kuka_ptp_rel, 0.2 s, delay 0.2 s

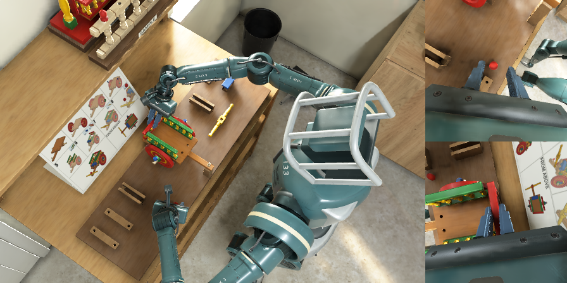R joints 82 4 -97 42 -63 62 -61, 604 39 162, 1 50 -86, 100 -1 1, 13. L joints 56 75 -84 119 -94 43 -33, 377 229 104, 18 -49 -86, -94 -34 0, 42. Torso joints 466. Base. Camera 140 535 1547, 16 -37 -92, -84 -54 7

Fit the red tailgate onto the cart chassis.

R: PTP_REL {A1 -0.12, A2 -0.04, A3 -0.01, A4 -0.12, A5 0.00, A6 -0.04, A7 -0.11}
R: GRIP(0.0)
L: PTP_REL {A1 -0.03, A2 -0.04, A3 -0.01, A4 -0.06, A5 -0.01, A6 -0.02, A7 -0.02}
